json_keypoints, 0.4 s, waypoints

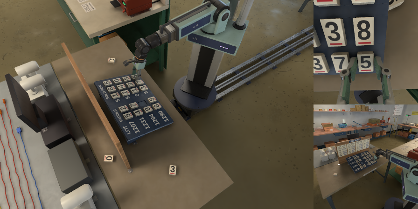R 550 -319 54, 26 -16 -95, -53 -85 0, 39. Base. Camera 1271 192 1100, -47 -23 -85, -44 90 0
{"arm": {"points": [519.0, -299.0, 167.9, 565.7, -293.7, 53.7, 534.5, -343.5, 53.7]}, "base": [0.0, 0.0, 0.000]}

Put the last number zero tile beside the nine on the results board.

{"arm": {"points": [521.2, -292.3, 187.9, 568.0, -287.0, 73.7, 536.8, -336.8, 73.7]}}
